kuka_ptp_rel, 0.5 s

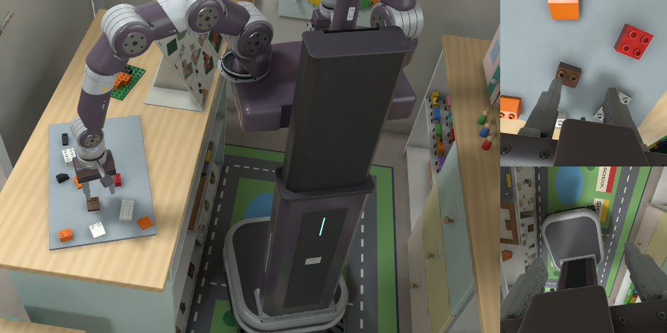R joints -14 22 32 119 0 7 14, 328 -119 959, 0 0 -100, 0 -100 0, 94. L joints 108 52 32 77 2 19 -98, -62 580 846, 1 0 -100, 19 -98 0, 51. Torso joints 808. Base. Camera -1070 444 2065, 64 -17 -75, -18 -98 6

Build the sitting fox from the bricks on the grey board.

R: PTP_REL {A1 0.00, A2 0.04, A3 -0.02, A4 -0.06, A5 0.05, A6 0.05, A7 -0.06}
L: PTP_REL {A1 9.17, A2 9.52, A3 -6.15, A4 -11.41, A5 -0.67, A6 8.06, A7 -1.76}
